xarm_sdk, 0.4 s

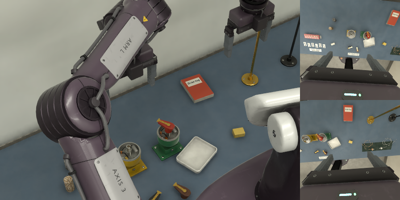R 517 -333 358, 0 0 -100, 0 -100 0, 110. L 512 26 387, 0 0 -100, 0 -100 0, 110. Camera -183 372 1208, 58 -33 -74, -52 -86 -2
right.set_servo_cartesian([517.0, -332.6, 358.1, -179.9, 0.0, 0.0])
right.set_gripper_position(850)
left.set_servo_cartesian([511.6, 26.4, 386.7, -179.9, 0.0, 0.0])
left.set_gripper_position(850)

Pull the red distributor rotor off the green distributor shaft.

right.set_servo_cartesian([516.1, -332.8, 331.1, -180.0, 0.1, 0.0])
left.set_servo_cartesian([511.7, 26.4, 360.1, -179.9, 0.0, 0.0])
